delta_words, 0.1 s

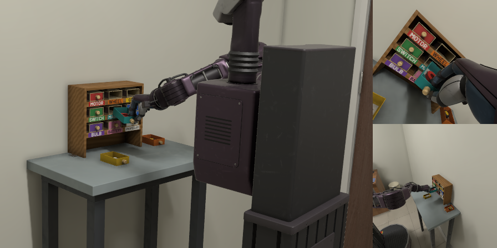R -145 323 1617, -33 87 35, -55 -49 68, 0, tips 12 34 104, 20 44 105, 5 43 105, -8 36 47, -18 35 43. Base. Camera 1297, 1 20 98, 100 -5 0

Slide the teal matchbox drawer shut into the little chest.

R left 1 away 1 tipleft 1t501513495i498493496m500494497r500499501l500500500 B500500500
